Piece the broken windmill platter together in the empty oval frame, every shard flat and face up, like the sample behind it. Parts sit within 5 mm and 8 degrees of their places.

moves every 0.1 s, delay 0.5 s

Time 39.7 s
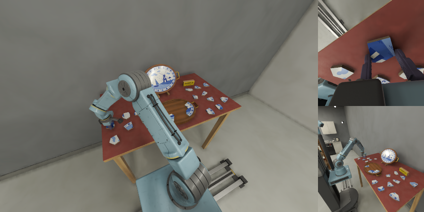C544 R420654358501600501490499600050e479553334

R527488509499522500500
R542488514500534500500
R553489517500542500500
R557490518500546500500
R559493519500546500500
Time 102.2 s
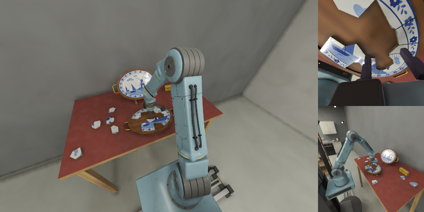C544 R490643378500600500527500596061e520533331

R531500499500550500500
R531500500500551500500
R530500500500549500500
R531501500499550500500
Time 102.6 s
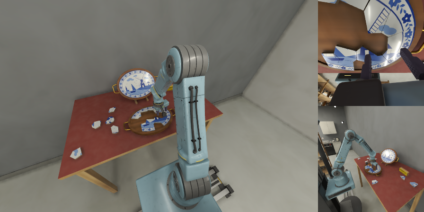C544 R504643377500600500587500549061e521531326

R531501500499551500500
R530501500500550499500
R531501499500550499500
R531502499500550500500
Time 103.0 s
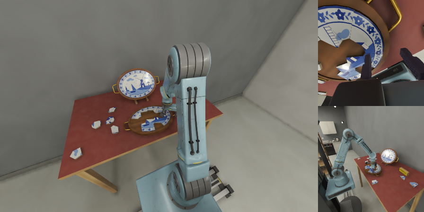C544 R517642377500600500597500474061e521529324

R532502500500551500500
R530502500500549500500
R531502500500550500500
R531502500500550500500
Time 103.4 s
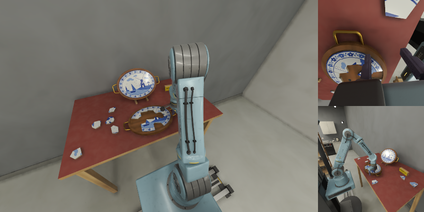C544 R531643377501600500551500414061e521530325

R530502500500549500500
R529503499500547500500
R525503500500540500500e501508513
R518502500500530500500
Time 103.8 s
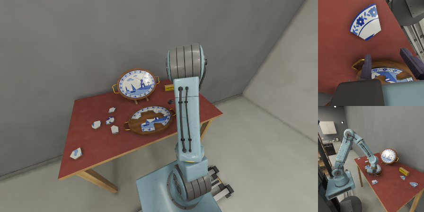C544 R545644376500600500476500403061e520532328

R511502499500517500500
R504501500500507500500
hold
hold
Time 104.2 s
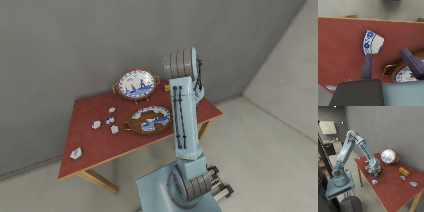C544 R558645376500600499416500445061e519536334

hold
R500508499
R499516499
R499517500
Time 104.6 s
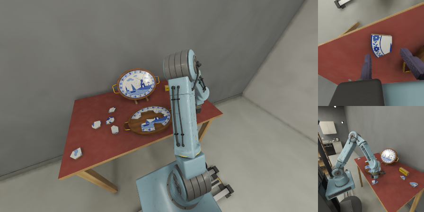C544 R563645376500600499404499473061e520538337

R500514500
R501510500
R500506500500500500488
hold
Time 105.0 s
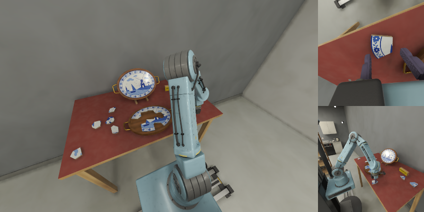C544 R563648376500600499404500473061e520538338

hold
hold
R500499500
R500494500
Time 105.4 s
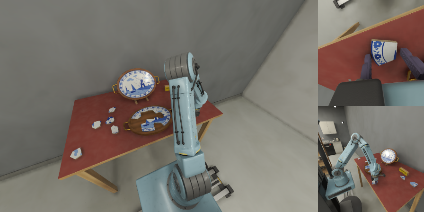C544 R563653376500600499404500473061e521541342

R498489500500498500500
R487487499500489500500
R475487497500478500500
R460488495500467500500
R449489494500458500500
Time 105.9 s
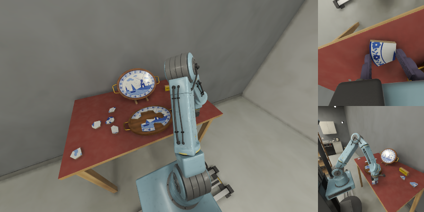C544 R563653376500600499404500473052e521542342

R445491494500455500500
R444493494500454500500
R443495493500454500500
R444496493499454500500
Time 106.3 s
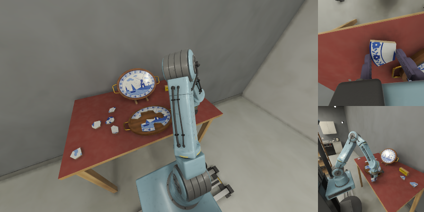C544 R555648375500600499413500451052e519537336

R444497494499454500500
R443498494500455500500
R442499494500454501500
R443499493500454501500
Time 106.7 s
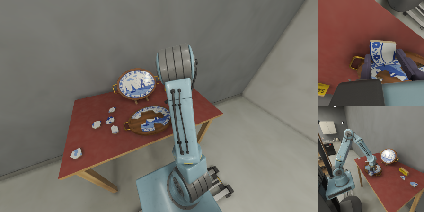C544 R531644373500600500465500406052e513531325

R444500493500454500500
R443501493500454500500
R444502494499455500500
R444503494499455500500
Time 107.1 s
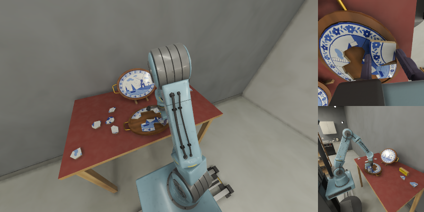C544 R506643370501600500534499406052e508529319

R447504493500457500500
R450505494500459501500
R462505496500469501500
R474504497500478500500
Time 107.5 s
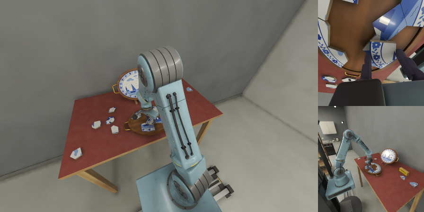C544 R481643368501600500587499451052e502531318

R487502498500489500500
hold
hold
hold
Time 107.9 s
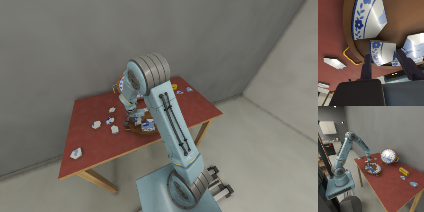C544 R458645365501600500599499512052e494535321

R501502500500500500500
R501504499
R501506499
R500507500
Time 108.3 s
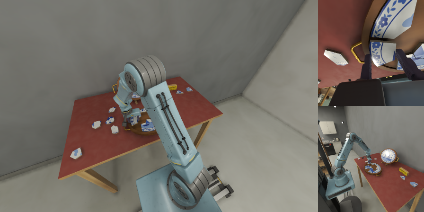C544 R453646365501600500596499527052e491537322

R499506500
R499505500
R499503500
hold
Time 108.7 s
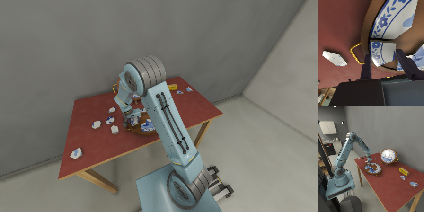C544 R454647365501600500596499527052e491538323

hold
R500500500500500500504
hold
hold
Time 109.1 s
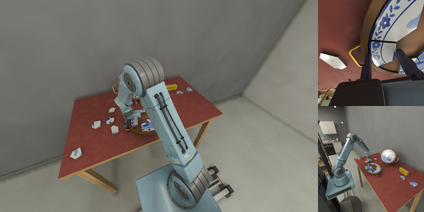C544 R453650365501600500596499527052e490539324

R499496500
R497492498500500500508
R489489491500498500500
R478489484500496500500
R464490474500495500500
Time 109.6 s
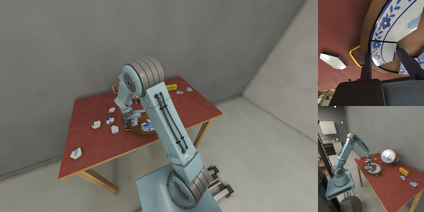C544 R453650365501600500596499527056e490539324

R454493466500493500500
R450495462500492500500
R451497463500493500500
R452499464500493500500
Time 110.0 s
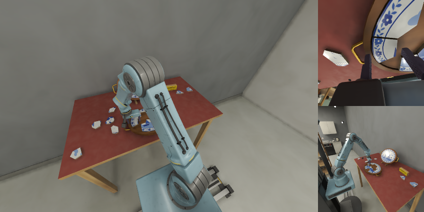C544 R451647363501600500596499528064e490538322

R450500463500493500500
R449501463500493500500
R450502462500493501500
R452503464500492501500
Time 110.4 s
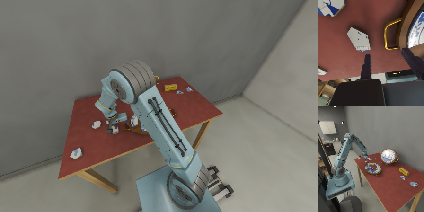C544 R432643350501600500593499537064e482539315

R452503464500493500500
R452505464500493500500
R456505467500493500500
R467504475500495501500
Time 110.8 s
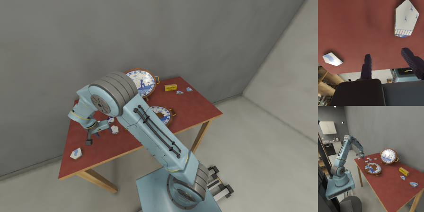C544 R410643334502600501588498547064e470544308

R478504483500497501500
R489502492
hold
hold
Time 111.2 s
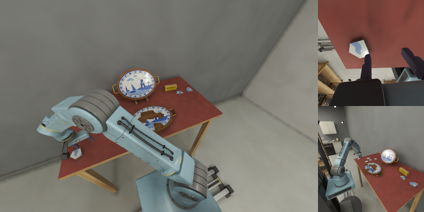C544 R389644318501600501583498556064e457554301

hold
R500508500
R500516500
R500518501
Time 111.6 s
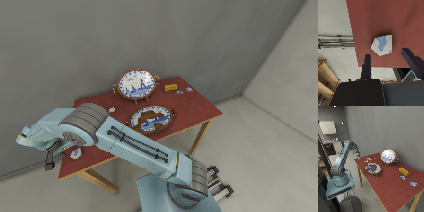C544 R378646310501600501579498561064e450561297

R501513501
R501509500
R500506499499500500489
hold
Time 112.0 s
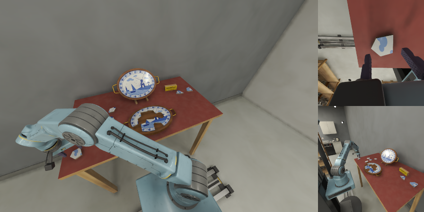C544 R378647310501600501580499561064e450562297

R500504500
hold
hold
R500498500
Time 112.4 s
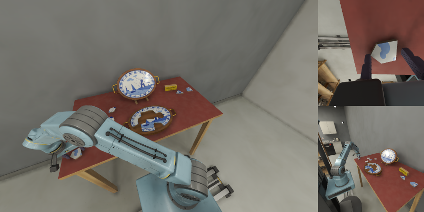C544 R378653310501600501580499561064e449564298

R502493501500499499500
R511488507500496500500
R523486516500492500500e519479514
R529489521500490500500
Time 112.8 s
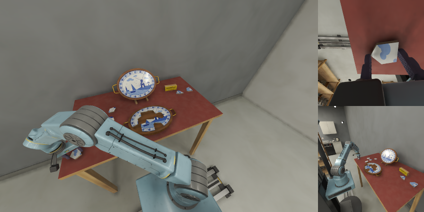C544 R378653310500600500579499561055e448564298

R517495512
R504499502500498500500
hold
hold
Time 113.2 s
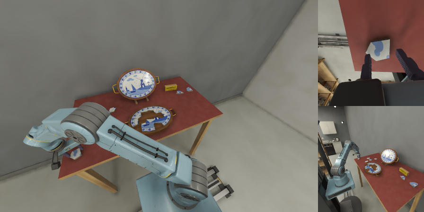C544 R381650312501600500577499564053e451562299

R496492497500502500511
R491486493500504500500
R483489488500506500500
R478497484500507500500
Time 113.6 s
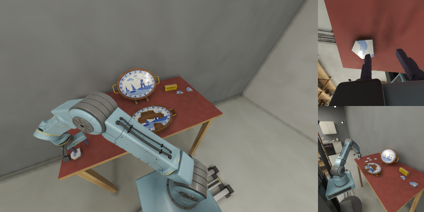C544 R387648316501600500571499570053e456556303

R481504486500506500500
R488507490500504500500
R494506496500502500500
hold
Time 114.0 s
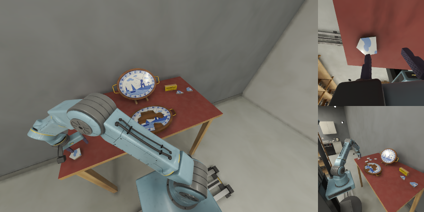C544 R384644314501600500574499567064e456556302

hold
hold
R499508501
R499516502500501500500
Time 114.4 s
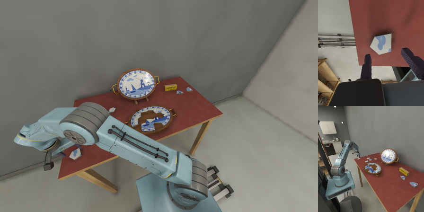C544 R377645309501600500579499561064e451561298

R499518501
R500514500
R500509500
R500506501500500500489
hold
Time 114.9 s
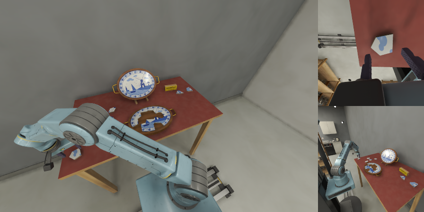C544 R377647309501600500579499561064e450562298

hold
hold
R500499500
R500494500
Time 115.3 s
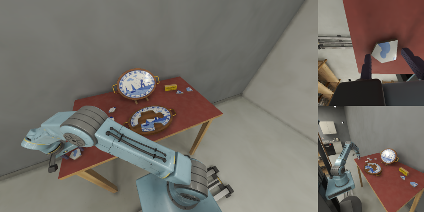C544 R377653309501600500580499560064e448565298

R502489501500499501500
R511487507500496501500
R523486516500492500500
R537487526500487500500
R547488532500483500500
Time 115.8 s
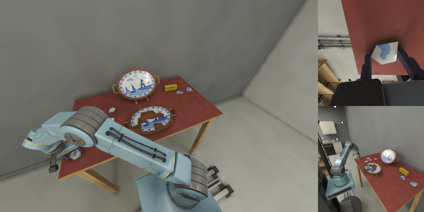C544 R377654310501600500580499560055e448565298

R550491534500483500500
R551493535501483500500
R552494535501482499500
R551495535500482499500
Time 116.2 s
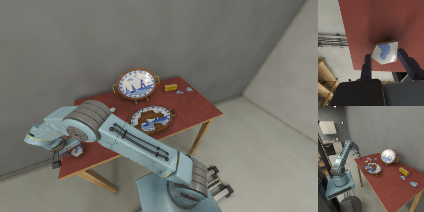C544 R382649313500600500576500565055e453559301

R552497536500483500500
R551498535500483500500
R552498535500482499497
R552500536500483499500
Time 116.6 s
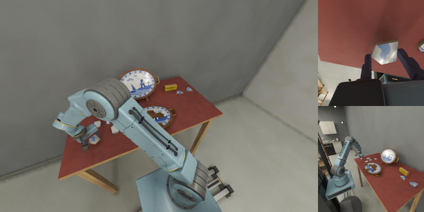C544 R404644328500600501556499583055e468546310

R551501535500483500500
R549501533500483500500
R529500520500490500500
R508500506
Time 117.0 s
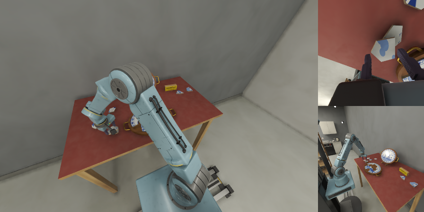C544 R427643343500600501532499595055e484539319

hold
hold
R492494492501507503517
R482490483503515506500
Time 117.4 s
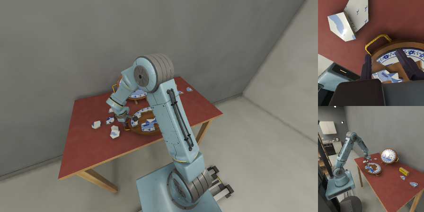C544 R450643358500600500506500600052e499536326

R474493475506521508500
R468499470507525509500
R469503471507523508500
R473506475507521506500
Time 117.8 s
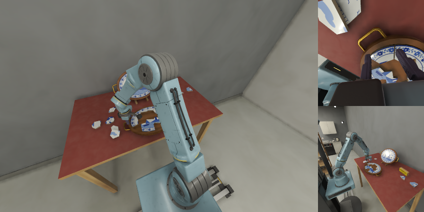C544 R452643359500600500504500600052e500536326

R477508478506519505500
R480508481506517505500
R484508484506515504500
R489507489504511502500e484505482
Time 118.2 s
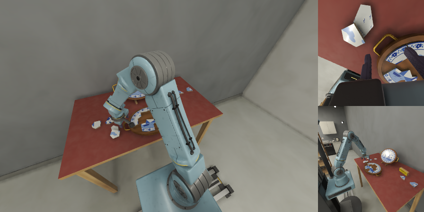C544 R441641350490599510533494594069e496532316

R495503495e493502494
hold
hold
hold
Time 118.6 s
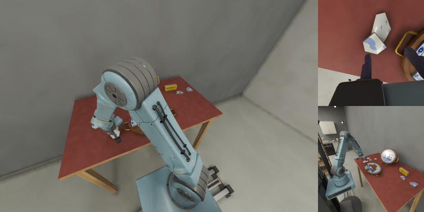C544 R431643340487596523559489580069e484533302

hold
R500509503
R499518505
R498519505
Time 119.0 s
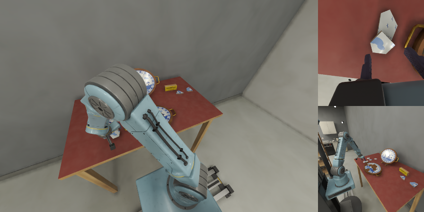C544 R428645337487595528567488573069e480534298

R498514504
R499508503
R499505502500500500489
hold
R500501500
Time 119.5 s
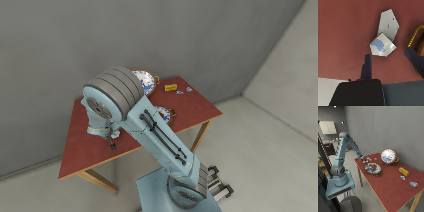C544 R428649338487595528567488574069e477536299

hold
R500499500
R500495500
R501489501
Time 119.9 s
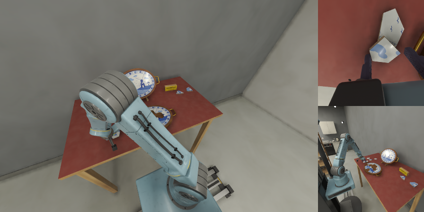C544 R427654339487595528567488574069e474539300

R509485508498498499500
R518483516496495498500
R529485525495493497500e531490523
R537487530494491496500e530491520
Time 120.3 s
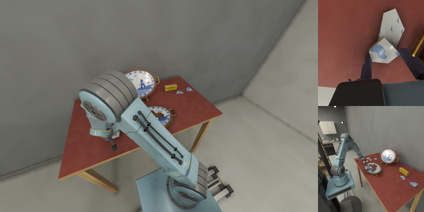C544 R427653339487595528567488574061e474539300

R540491533494491496500e528494521
R541494534494491496500e528497526
R543497535494490495500e529500529
R545500537494490495500e527503529
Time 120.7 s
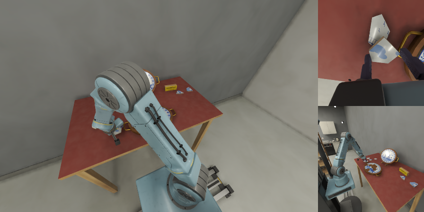C544 R433647344488597523563489577061e481535304

R544503537494490495500
R543504535494490495500
R535505528495492495500
R525506520497494496500
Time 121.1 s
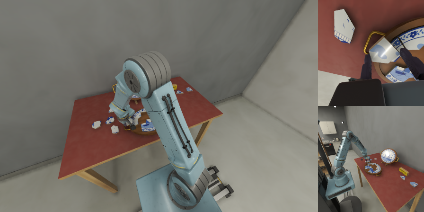C544 R450643358492599513551493586061e494532315

R514505512499496498500
R505502505
hold
hold
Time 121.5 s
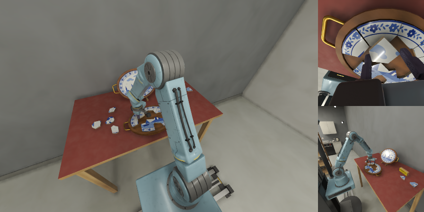C544 R470644374498600502538498593061e505535327

hold
R500502500
R501505500
R501506500
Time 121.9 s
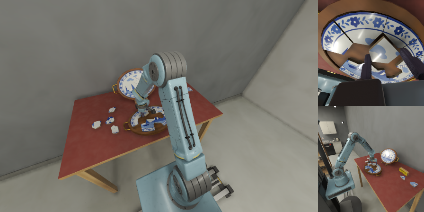C544 R475646378501600500533499594061e508537332

R500505500
R498504501
R498502501
hold
hold
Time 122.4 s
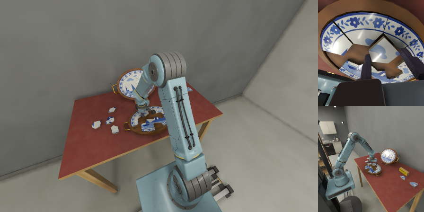C544 R475647378501600501533499594061e508537332

R500500500500500500505
hold
hold
hold
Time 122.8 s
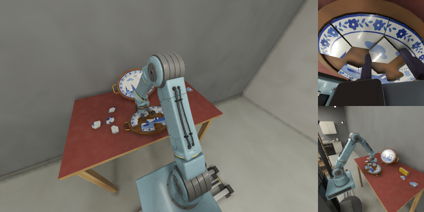C544 R475649378501600500533499594061e507538333

R499498500
R499493499
R493490498500494500500
R481489497500484500500
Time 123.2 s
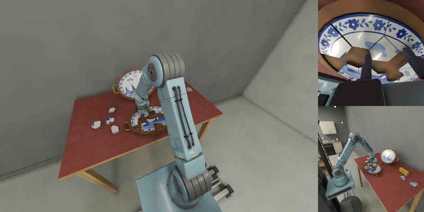C544 R475649378501600501533499594066e507538333

R466491495500471500500
R451492492500459500500
R444494491500454500500
R441497491500452500500
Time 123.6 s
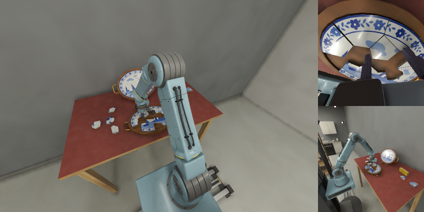C544 R474647378501600501532499595066e507537333

R442499491500453500500
R442501491500453500500
R441502490500451501500
R442503490500452501500
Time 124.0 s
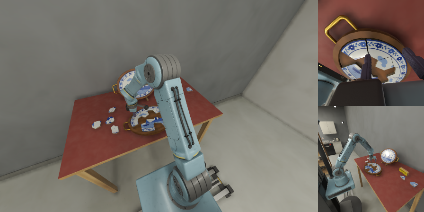C544 R457643376501600501483499598066e504539333

R443504491500453501500
R446506492500455500500
R455506493500462500500
R467505495500473501500
